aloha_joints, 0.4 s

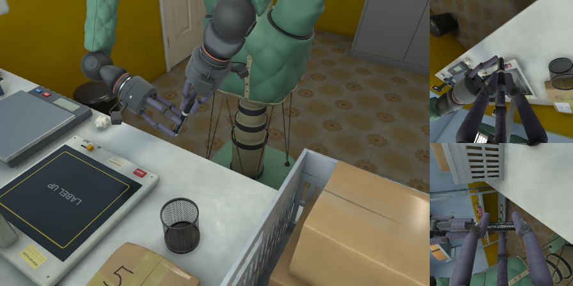R joints 2 59 11 74 54 60 105, 599 66 168, -8 90 -43, 54 -32 -78, 46. L joints 0 29 21 82 7 46 -9, 589 101 230, 5 -42 -91, 8 91 -42, 16. Torso joints 250. Camera 1089 482 666, -64 -40 -66, -53 85 0
[0.006, 0.505, 0.359, 1.425, 0.120, 0.807, -0.163, 0.16, 0.028, 1.023, 0.193, 1.285, 0.943, 1.039, 1.838, 0.45, 0.250]

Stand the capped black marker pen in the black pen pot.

[0.002, 0.510, 0.354, 1.416, 0.103, 0.813, -0.148, 0.00, 0.056, 0.995, 0.187, 1.298, 0.917, 1.065, 1.847, 0.45, 0.250]
